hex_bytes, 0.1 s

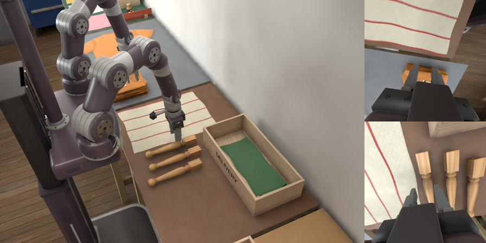R -93 1049 1100, 0 100 0, 39 0 -92, 46. L -303 942 1398, 0 100 0, -93 0 -38, 35. Base. Camera 1923, -4 66 75, 100 6 0

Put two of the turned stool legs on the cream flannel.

80682D88F80080080083B800800800800800800A1A800800800
